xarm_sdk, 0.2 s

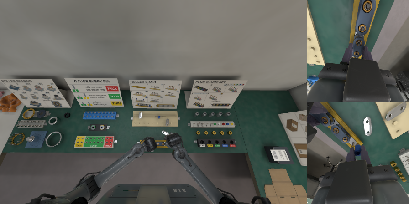R 226 -119 111, 0 0 -100, 86 -50 0, 21. L 201 22 60, -1 1 -100, -100 -1 1, 32. Base. Head 0 69. Camera 216 0 950, 36 0 -93, 0 -100 0
right.set_servo_cartesian([226.2, -118.9, 111.2, -179.9, 0.1, 59.8])
right.set_gripper_position(187)
left.set_servo_cartesian([200.9, 21.6, 60.2, 179.6, 0.5, -89.7])
left.set_gripper_position(290)
base.move(0.0, 0.0, 0.0)
head.move(0.0, 68.7)

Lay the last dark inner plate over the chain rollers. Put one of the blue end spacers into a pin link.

right.set_servo_cartesian([226.2, -118.8, 111.3, -179.9, 0.1, 59.8])
right.set_gripper_position(127)
left.set_servo_cartesian([201.2, 21.7, 60.2, 179.6, 0.5, -89.7])
left.set_gripper_position(380)
base.move(0.0, 0.2, 0.0)
